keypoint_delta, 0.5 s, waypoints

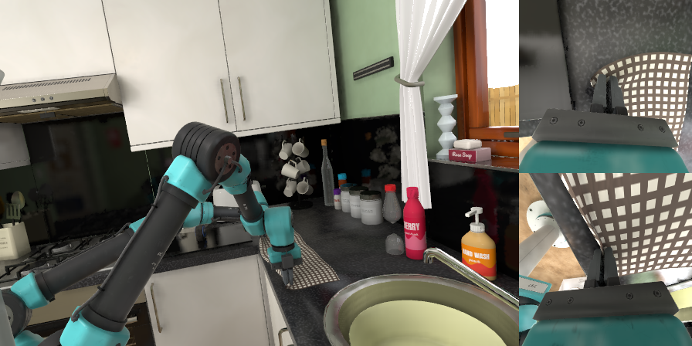R 24 474 918, 1 100 0, 99 -1 16, 3. L -49 466 1351, 3 86 52, 100 0 -6, 4. Camera 488, -2 14 99, 99 13 0

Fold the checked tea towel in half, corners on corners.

R500466497494501499503501501 L492466497493500501502501498
